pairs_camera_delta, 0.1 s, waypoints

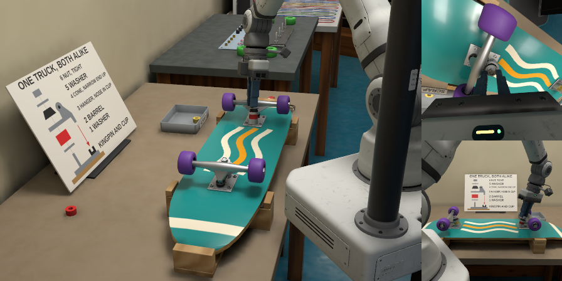R 118 -109 1471, -5 98 19, 25 20 -95, 18. Base. Camera 1489, -3 -90 -43

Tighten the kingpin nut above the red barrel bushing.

position x=+0 y=-7 z=-5 rotation rx=+0.9 ry=-22.4 rz=-4.5 grip=+1 | base forward=+1 left=+0 turn_left=+0.0
